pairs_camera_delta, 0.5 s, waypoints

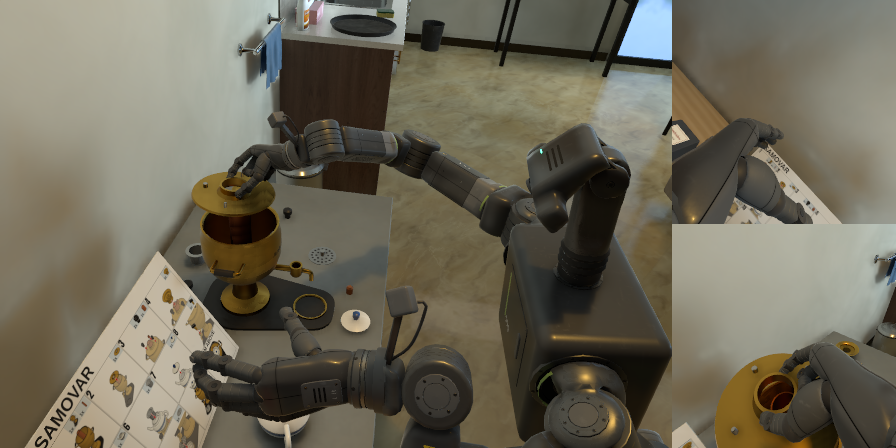R -208 -83 1055, -68 72 16, -43 -56 71, 34, tips 21 13 125, 21 79 126, 6 45 63, -10 43 56, -22 42 51. L -104 132 577, -65 -28 71, 75 -35 56, 96, tips 15 12 123, 21 -106 124, 4 -106 125, -13 -107 122, -28 -104 102. Base. Camera 921, 6 -80 -60

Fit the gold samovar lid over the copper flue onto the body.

R: position x=+7 y=+18 z=+17 rotation rx=+0.5 ry=+2.0 rz=-1.9 grip=-16 thumb thumb_x=+3 thumb_y=+38 thumb_z=-11 index index_x=-1 index_y=-39 index_z=-13 middle middle_x=+0 middle_y=+0 middle_z=+0 ring ring_x=+0 ring_y=+0 ring_z=+0 little little_x=+1 little_y=-1 little_z=+0 | L: position x=+1 y=+0 z=+0 rotation rx=+0.1 ry=-0.1 rz=-0.2 | base forward=+0 left=-1 turn_left=+0.0
